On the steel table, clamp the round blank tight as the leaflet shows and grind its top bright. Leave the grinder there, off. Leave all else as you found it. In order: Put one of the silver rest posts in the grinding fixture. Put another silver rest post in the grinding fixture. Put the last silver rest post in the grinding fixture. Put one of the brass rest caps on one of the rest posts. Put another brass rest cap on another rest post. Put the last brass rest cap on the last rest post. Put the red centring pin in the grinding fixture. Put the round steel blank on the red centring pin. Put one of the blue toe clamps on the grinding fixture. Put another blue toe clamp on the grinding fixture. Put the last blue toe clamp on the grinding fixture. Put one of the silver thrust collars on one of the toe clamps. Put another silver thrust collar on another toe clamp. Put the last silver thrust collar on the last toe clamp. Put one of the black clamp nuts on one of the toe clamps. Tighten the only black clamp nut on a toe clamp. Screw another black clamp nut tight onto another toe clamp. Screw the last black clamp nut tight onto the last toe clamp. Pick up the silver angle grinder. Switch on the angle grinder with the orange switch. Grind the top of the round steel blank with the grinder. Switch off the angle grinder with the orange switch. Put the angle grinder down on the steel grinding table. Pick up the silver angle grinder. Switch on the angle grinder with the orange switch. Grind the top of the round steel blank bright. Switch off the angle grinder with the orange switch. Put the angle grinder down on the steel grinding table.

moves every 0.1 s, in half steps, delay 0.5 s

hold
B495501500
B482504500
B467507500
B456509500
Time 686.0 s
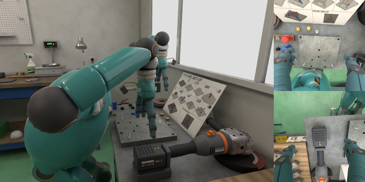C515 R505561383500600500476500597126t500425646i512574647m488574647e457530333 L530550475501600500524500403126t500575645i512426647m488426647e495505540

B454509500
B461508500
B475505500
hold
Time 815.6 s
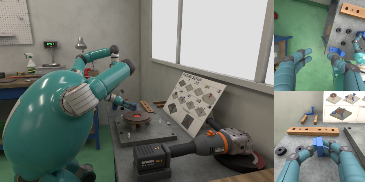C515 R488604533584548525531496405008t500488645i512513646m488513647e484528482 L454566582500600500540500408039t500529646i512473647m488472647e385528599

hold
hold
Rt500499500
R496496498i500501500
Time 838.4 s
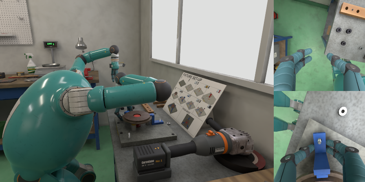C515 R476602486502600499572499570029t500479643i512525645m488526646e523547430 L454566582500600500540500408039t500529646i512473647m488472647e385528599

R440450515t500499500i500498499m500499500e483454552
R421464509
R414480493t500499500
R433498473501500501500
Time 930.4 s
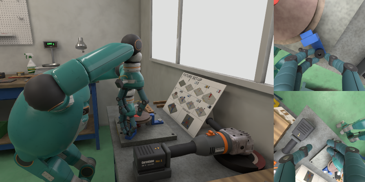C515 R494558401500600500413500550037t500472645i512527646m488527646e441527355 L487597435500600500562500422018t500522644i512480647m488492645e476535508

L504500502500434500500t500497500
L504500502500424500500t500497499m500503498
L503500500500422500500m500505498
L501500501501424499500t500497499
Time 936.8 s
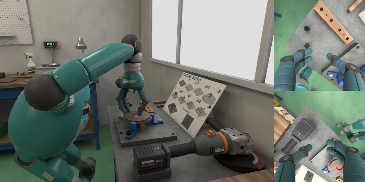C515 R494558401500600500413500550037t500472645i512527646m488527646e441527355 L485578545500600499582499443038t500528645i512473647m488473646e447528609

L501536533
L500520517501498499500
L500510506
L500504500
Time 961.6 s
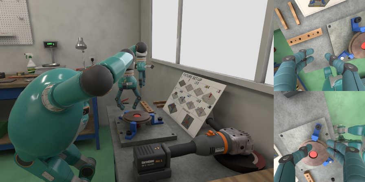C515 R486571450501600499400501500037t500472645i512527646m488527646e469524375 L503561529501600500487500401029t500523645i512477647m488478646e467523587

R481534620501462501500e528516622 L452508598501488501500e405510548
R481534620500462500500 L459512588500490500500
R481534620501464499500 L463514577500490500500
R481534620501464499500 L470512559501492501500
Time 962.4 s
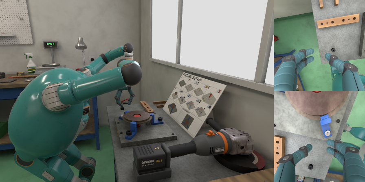C515 R477586503500600499415499447037t500472645i512527646m488527646e492528427 L481564574501600500505500400029t500523645i512477647m488478646e427527618

R486522585503474500500
R491516566503480500500
R496508545501486499500 L499500499
R498504524
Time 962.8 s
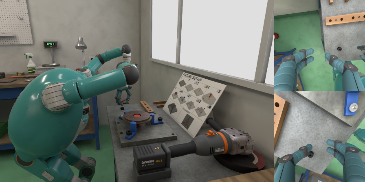C515 R472594531500600499434499425037t500472645i512527646m488527646e487534458 L477565582500600500508500400029t500523645i512477647m488478646e417528620

R500502508501498499500
R500502500
R501502499
hold
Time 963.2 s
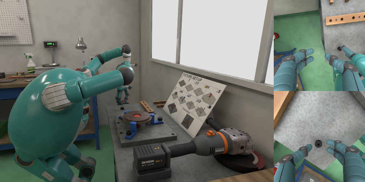C515 R470598545500600499447499415037t500472645i512527646m488527646e481538472 L477565581500600500507500400029t500523645i512477647m488478646e417528620

hold
hold
R496502498
R492508497
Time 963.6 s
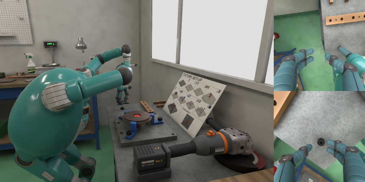C515 R469598546500600500448500415037t500472645i512527646m488527646e480538473 L477565581500600500507500400029t500523645i512477647m488478646e417528620

R492520497
R492532497
R493538498
R497538500
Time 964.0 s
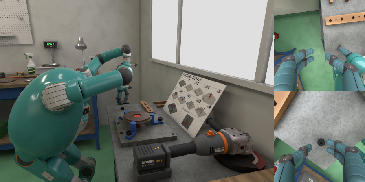C515 R469598546500600500448500415037t500472645i512527646m488527646e480538473 L477565581500600500508500400029t500523645i512477647m488478646e417528620

R500530500
R501518499
R500508500
hold
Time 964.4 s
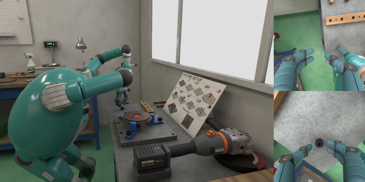C515 R468603546500600500448500415037t500472645i512527646m488527646e481540472 L477565581500600500508500400029t500523645i512477647m488478646e417528620

Rt500504500i500497500m500497500
Ri500496500
R501504501500500500500t500505500
Rt500505500i500496500m500496500
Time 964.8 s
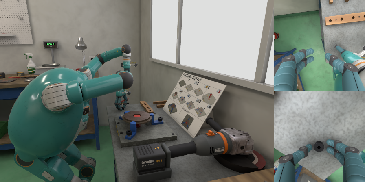C515 R467608546500600500448500415037t500472645i512527646m488527646e481544473 L477565581500600500508500400029t500523645i512477647m488478646e417528620

Ri500496500
Rt500505500i500496501m500497501
Rt500505500i500496501m500497501
Ri500496500m500496500
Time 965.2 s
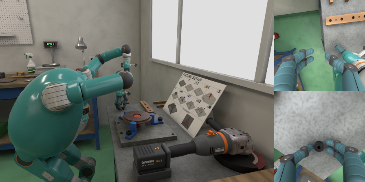C515 R467609546500600500448500415033t500475645i512524646m488525646e481544473 L477565581500600500508500400029t500523645i512477647m488478646e417528620

Rt500505500i500495500m500496500
Rt500499500i500499500m500496500
Rt500501500m500501500
Rt500510496i500492497m500494498
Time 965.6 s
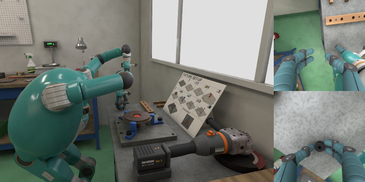C515 R467608546500600500448500415025t500479645i512520647m488522646e481544473 L477565581500600500508500400029t500523645i512477647m488478646e417528620

Rt500520492i500485495m500487496
Rt500526487i500480492m500481493
Rt500523488i500480492
R500504500t500523489i500480492m500481493
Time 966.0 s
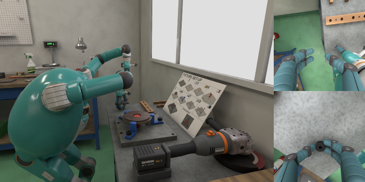C515 R467608546500600500448500415021t500481646i512519647m488519647e481544473 L477565581500600500508500400029t500523645i512477647m488478646e417528620

hold
hold
hold
hold
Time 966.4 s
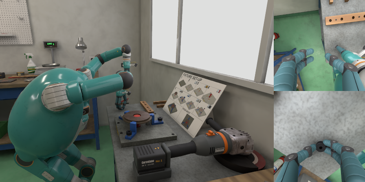C515 R467609546500600500448500415017t500484645i512518646m488519646e481544473 L477565581500600500508500400029t500523645i512477647m488478646e417528620

R500496500
R500486497
R503472480500498500500
R504464458500494500500
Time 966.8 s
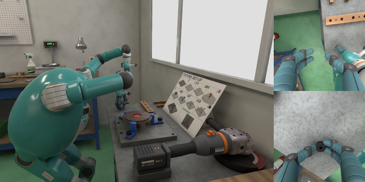C515 R467609546500600500448500415016t500485645i512518646m488519646e481544473 L477565581500600500508500400029t500523645i512477647m488478646e417528620

R506460428500490500500
R508462407500488500500
R511464396499488501500
R511464390499486501500
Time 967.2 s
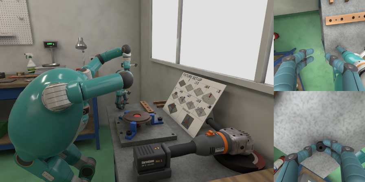C515 R467607545500600500448500415016t500485645i512517646m488519646e481543472 L477565581500600500508500400029t500523645i512477647m488478646e417528620

R510464389499486501500
R510464391499486501500e513478394
R510466400499486501500e504478400
R509470411499488501500
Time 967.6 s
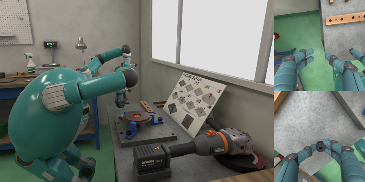C515 R470597525501600500456501410016t500485645i512517646m488519646e490537453 L477565581500600500508500400029t500523645i512477647m488478646e417528620

R506476436497492503500
R504484463
R502494484499498501500
R500502494
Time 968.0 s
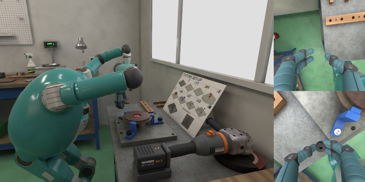C515 R472591504501600501464501407016t500485645i512517646m488519646e493534435 L477565581500600500507500400029t500523645i512477647m488478646e417528620

hold
hold
R501500501499500499500
hold
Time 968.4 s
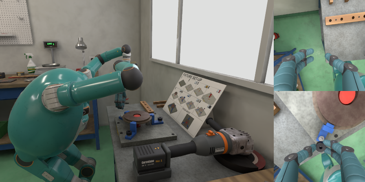C515 R473586492500600500469500405016t500485645i512517646m488519646e492531421 L477565581500600500508500400029t500523645i512477647m488478646e417529620

R500500500
hold
R500502500
R500510500
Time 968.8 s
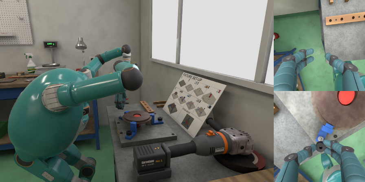C515 R473587492500600500469500405016t500485645i512517646m488519646e492532420 L477565581500600500508500400029t500523645i512477647m488478646e418529620

R501520499497500500500
R503530497496500501500
R504534499496500501500
R501530499
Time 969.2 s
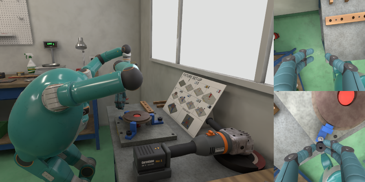C515 R473587492500600500469500405016t500485645i512517646m488519646e492531421 L477565581500600500507500400029t500523645i512477647m488478646e418529620

R500522500
R500516500
R500512500
R500508500t500522490m500480492
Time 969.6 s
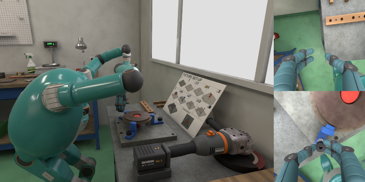C515 R473593492499600497469497405016t500485645i512517646m488519646e493535421 L477565581500600500507500400029t500523645i512477647m488478646e418529620

hold
hold
R501506499499516501500
R501506499500532500500
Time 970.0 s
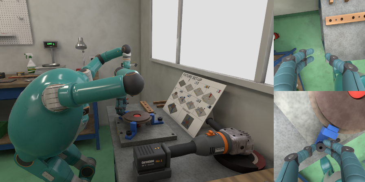C515 R473596492499600497469497405016t500485645i512518646m488519646e494537422 L477565581500600500507500400029t500523645i512477647m488478646e418529620

R501506499500536500500
R501506499500536500500
R501506499500538500500
R501506499500538500500e499494496
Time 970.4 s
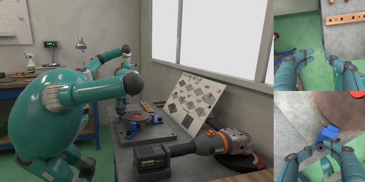C515 R473596492500600497468497405016t500485645i512517646m488519646e494537422 L477565581500600500507500400029t500523645i512477647m488478646e418529620

R501504499500538500500
R501506499500536500500t500517493i500485495m500485495
R501506499500522500500t500506498i500495499m500495499
R501506499500508500500t500499500i500501500m500501500
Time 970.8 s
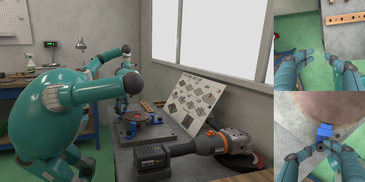C515 R474596491498600497441497419016t500485645i512517646m488519646e494536421 L477565581500600500508500400029t500523645i512477647m488478646e418529620

Rt500498500i500502500m500502500
Rt500497500i500503500m500503500
hold
hold
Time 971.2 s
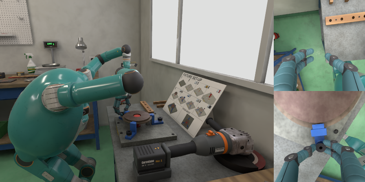C515 R474596491498600497424496435017t500484645i512518646m488519646e493535421 L477565581500600500508500400029t500523645i512477647m488478646e418529620

hold
R494498500500502500500t500498500m500499500
R469500505501514499500t500497500
R449500504503524497500
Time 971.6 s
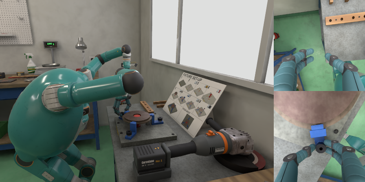C515 R474597491498600497424496435023t500481645i512520647m488522646e493535420 L477565581500600500508500400029t500523645i512477647m488478646e418529620

R474500472504528496500
R518500444503528497500
R559502458499520499500t500509498e493500446
R565502505t500515497e500504497
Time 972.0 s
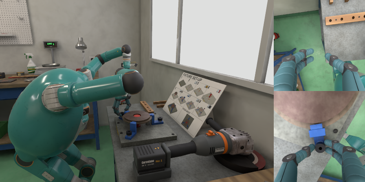C515 R473597491498600497422497437025t500479645i512521647m488522646e493535421 L477565581500600500508500400029t500523645i512477647m488478646e418529620

R531500556t500506499i500501500e507500551
R481502573t500501500
R448500538t500498501m500487498
R437500488i500490498
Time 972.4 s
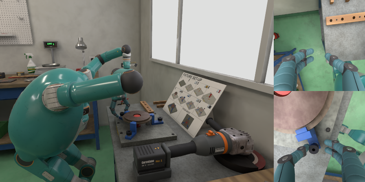C515 R473597486500600500411500454031t500473646i512521647m488522646e492534414 L477565581500600500507500400029t500523645i512477647m488478646e417528620

R470500443m500498500
R519498433i500498500
R555502456t500508498
R563502509t500513497m500501500
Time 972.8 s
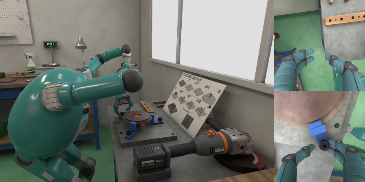C515 R474597495500600499411499454032t500479645i512531648m488525647e493534422 L477565581500600500507500400029t500523645i512477647m488478646e417528620

R531500556t500505499
R481502573t500501500e506494577
R448500538m500487498e502488548
R435498490e497488503
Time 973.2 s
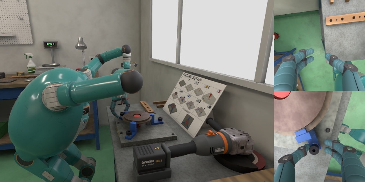C515 R474597486500600500411500454031t500474646i512522647m488521647e492534414 L477565581500600500508500400029t500523645i512477647m488478646e417528620

R469500444t500499500i500494498m500497499e494494453
R519500433i500498499m500500499e492502422
R558504456m500501500
R565502507t500513498
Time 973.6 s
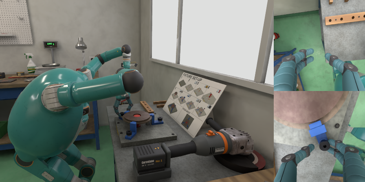C515 R474598495500600499411499454033t500478645i512531649m488526647e493535422 L477565581500600500507500400029t500523645i512477647m488478646e418528620

R531500556t500505499
R481500573t500501500
R447500540m500487498
R435500490m500490498
